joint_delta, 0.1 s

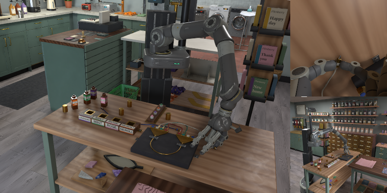R joints -45 68 -33 77 16 49 53, 683 215 7, 11 -17 -98, 53 -83 20, 7, tips 0 -18 158, 30 122 160, 0 12 160, -30 124 157. Torso joints 859. Base. Camera 1697 -201 746, -90 6 -42, 5 100 5

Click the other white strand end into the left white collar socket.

R498504498499499499504493t500501499i500503497m500497498r500500500 B500500500
